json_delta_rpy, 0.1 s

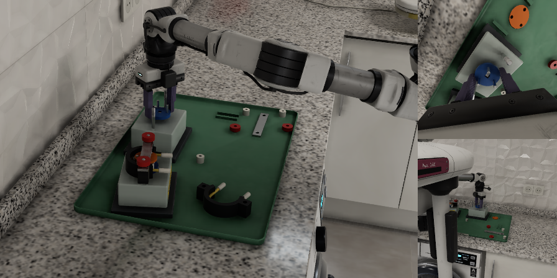R 856 24 999, 0 0 -100, -53 -85 0, 52. Base. Camera 255 1425 1762, 28 -83 -48, -94 -34 5

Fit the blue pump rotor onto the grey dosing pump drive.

{"arm": {"position": {"x": 0.2, "y": -0.1, "z": -1.4}, "grip": 0.39}}
